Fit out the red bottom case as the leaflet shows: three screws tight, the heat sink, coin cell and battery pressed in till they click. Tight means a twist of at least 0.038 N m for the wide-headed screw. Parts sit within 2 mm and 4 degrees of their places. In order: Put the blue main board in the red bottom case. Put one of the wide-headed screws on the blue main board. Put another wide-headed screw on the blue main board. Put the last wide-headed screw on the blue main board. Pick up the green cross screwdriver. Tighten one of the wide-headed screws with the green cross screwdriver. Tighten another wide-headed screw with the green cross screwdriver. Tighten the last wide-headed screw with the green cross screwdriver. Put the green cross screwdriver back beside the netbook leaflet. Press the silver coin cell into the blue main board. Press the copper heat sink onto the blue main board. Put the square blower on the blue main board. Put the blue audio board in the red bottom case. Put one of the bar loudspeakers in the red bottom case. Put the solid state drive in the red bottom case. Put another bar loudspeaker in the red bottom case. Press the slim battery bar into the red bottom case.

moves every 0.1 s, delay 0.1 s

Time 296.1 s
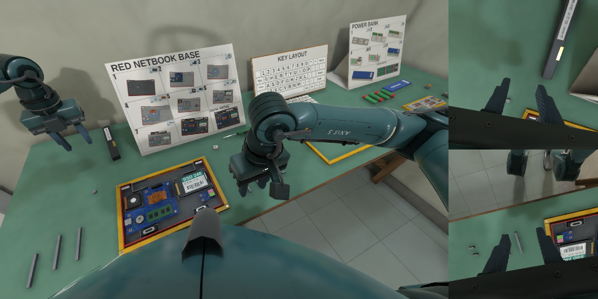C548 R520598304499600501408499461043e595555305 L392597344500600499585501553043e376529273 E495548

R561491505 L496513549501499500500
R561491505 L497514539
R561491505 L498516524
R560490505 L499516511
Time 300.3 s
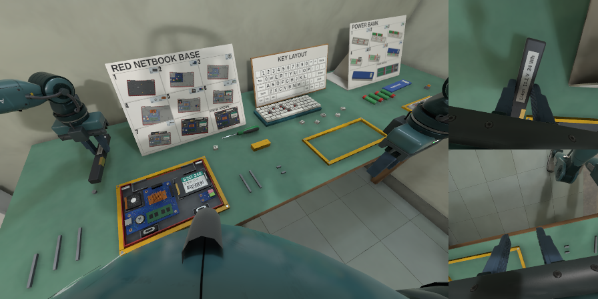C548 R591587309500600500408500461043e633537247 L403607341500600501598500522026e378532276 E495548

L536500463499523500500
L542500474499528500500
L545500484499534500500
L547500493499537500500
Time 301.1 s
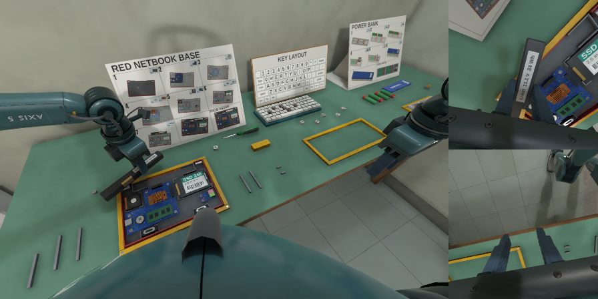C548 R591587309500600500408500461043e633537247 L441607327500600500575500434026e383530282 E495548

L546503508500533500500e532503529
L536507506500526499500e527505522
L520514503500513499500
L507514501
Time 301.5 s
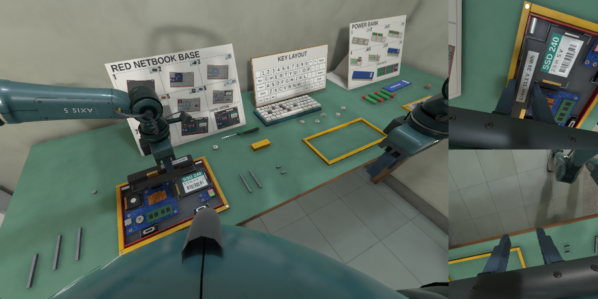C549 R591587309500600500408500461043e633537247 L458610330500600500541500409026e397531294 E495548

L501508500
hold
L500499500
hold
L499500500500500501500
L496502500
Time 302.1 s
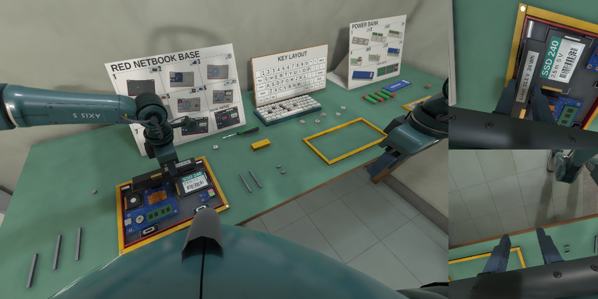C548 R591586309500600500408500461043e633537247 L459613330500600500541500409026e398533295 E495548

L494503500
L495505499
L497504499
L499502500
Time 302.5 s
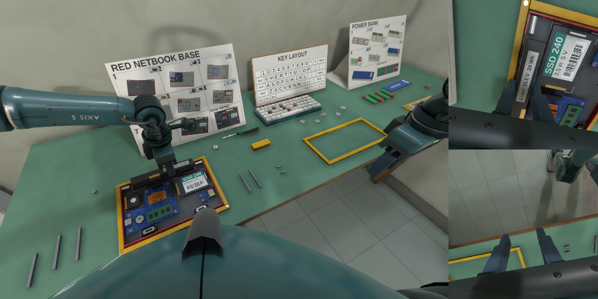C548 R591586309500600500408500461043e633537247 L458614330500600500540500409026e398534295 E495548

hold
hold
L500500499
L500502499
L500504499500499501500
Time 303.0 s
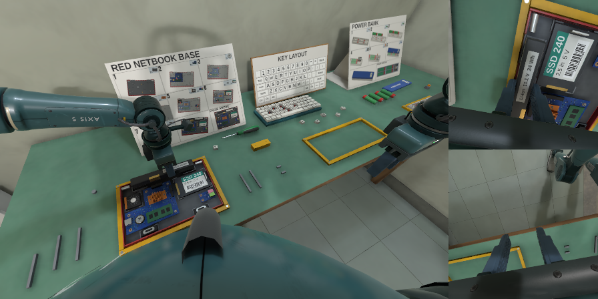C548 R591586309500600500408500461043e633537247 L457615330500600500540500409026e397534295 E495548

L500505500
L500504500
L500503500
L500503500
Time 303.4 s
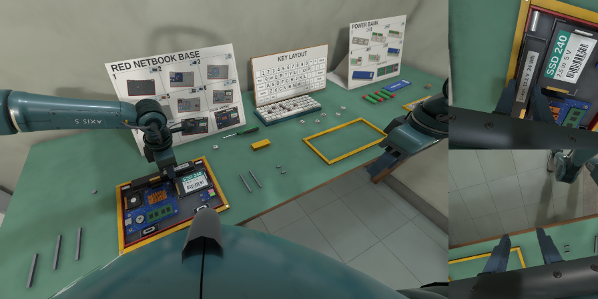C548 R591586309500600500408500461043e633537247 L457617330499600500541501409026e398535295 E495548

hold
hold
L500503500
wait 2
L500504500
L500507500
L500509500
L500510500
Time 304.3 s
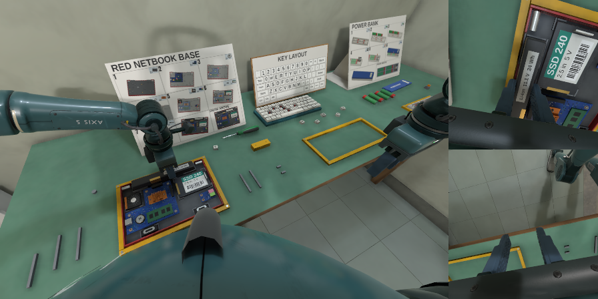C548 R591586309500600500408500461043e633537247 L457617330498600500541501409026e398535296 E495548

L500510500
L500509500
L500510500
hold
